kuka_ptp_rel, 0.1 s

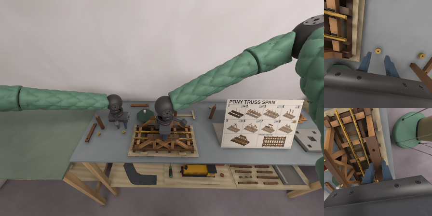R joints 104 24 -122 128 84 -62 11, 529 0 1035, 0 0 -100, -100 0 0, 21. L joints 89 55 -115 116 77 -67 64, 653 273 942, 0 0 -100, -1 100 0, 38. Torso joints 833. Base. Head 1 43. Camera 148 5 1597, 73 2 -69, 3 -100 0

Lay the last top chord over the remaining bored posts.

R: PTP_REL {A1 -0.17, A2 -0.04, A3 -0.09, A4 -0.06, A5 -0.21, A6 0.05, A7 0.06}
R: GRIP(0.0)
